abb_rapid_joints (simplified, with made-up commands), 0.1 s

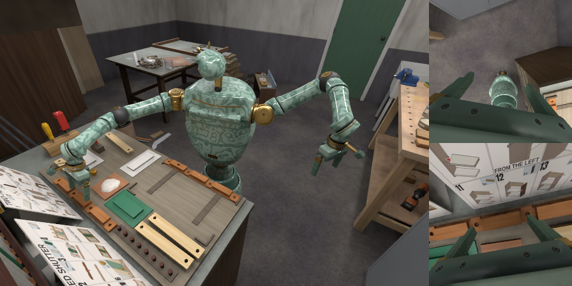R joints 93 46 -80 57 105 -93 53, 658 -442 84, 26 -6 -96, -26 -97 0, 110. L joints 41 131 -39 113 149 -92 67, 282 537 218, 0 0 -100, 70 -71 0, 110. Torso joints 282. Base. Camera 1039 313 827, -75 -26 -61, -34 94 1
T_ROB_R: MoveAbsJ [93.3,46.5,-80.2,56.6,105.1,-93.1,52.9], v10, fine, tool0;
T_ROB_R: g_MoveTo 110.0;
T_ROB_L: MoveAbsJ [41.0,131.2,-39.1,113.4,149.3,-91.6,66.8], v10, fine, tool0;
T_ROB_L: g_MoveTo 110.0;
Set_torso [281.6];
Set_base [0.0,0.0,0.0];

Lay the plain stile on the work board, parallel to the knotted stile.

T_ROB_R: MoveAbsJ [91.9,46.1,-79.9,55.7,104.2,-91.3,51.3], v80, fine, tool0;
Set_base [0.1,0.0,0.0];
